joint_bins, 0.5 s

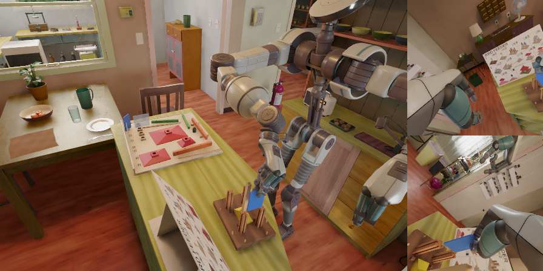R joints 97 1 -96 88 39 -46 27, 680 377 231, 53 5 -85, 24 95 20, 0, tips 22 48 153, 25 66 155, 8 52 79. L joints 110 93 -89 105 -103 66 -154, 580 633 347, 0 0 -100, -98 -20 0, 15, tips 21 -33 153, 23 -83 155, 8 -54 93. Torso joints 552. Base. Camera 1108 766 822, -40 -72 -56, -88 47 2

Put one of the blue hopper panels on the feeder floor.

125 126 125 127 118 125 136 0 128 128 128 128 128 128 128 128 128 128 128 128 128 128 128 128 31 128 128 128 128 128 128 128 128 128 128 128 128 128
